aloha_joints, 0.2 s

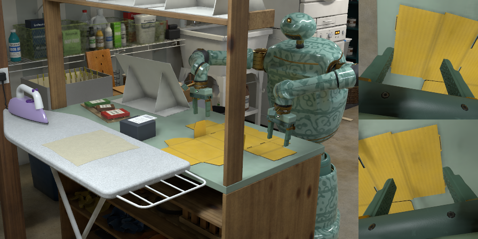R joints 107 49 -90 102 -120 105 22, 541 -234 884, 2 8 -100, -5 -100 -8, 76. L joints 125 43 -117 94 -97 86 18, 563 235 885, 0 -10 -100, -4 -99 10, 76. Torso joints 203. Base. Camera 2170 1444 1614, -63 -71 -31, -75 66 0
[2.188, 0.754, -2.049, 1.643, -1.688, 1.500, 0.307, 0.69, 1.861, 0.862, -1.576, 1.772, -2.087, 1.826, 0.383, 0.69, 0.203, 0.000, 0.000, 0.000]

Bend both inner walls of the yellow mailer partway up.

[2.186, 0.752, -2.073, 1.649, -1.709, 1.511, 0.307, 0.69, 1.860, 0.869, -1.601, 1.781, -2.108, 1.839, 0.374, 0.69, 0.203, 0.000, 0.000, 0.000]
